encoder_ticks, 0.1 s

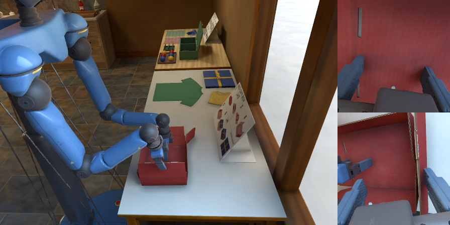R joints -8 7 116 20 -111 14, 471 -89 181, 14 34 -93, 7 -94 -33, 94. L joints -14 6 89 0 -95 15, 462 121 15, 0 0 -100, 1 -100 0, 93. Torso joints 718. Base. Camera 593 -882 974, -8 82 -56, 100 5 -6
1956,2124,3372,2270,788,2210,94,1889,2116,3063,2047,966,2213,93,718,0,0,2048

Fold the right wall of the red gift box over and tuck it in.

1915,2133,3356,2272,807,2250,94,1885,2117,3044,2043,980,2214,94,718,0,0,2048
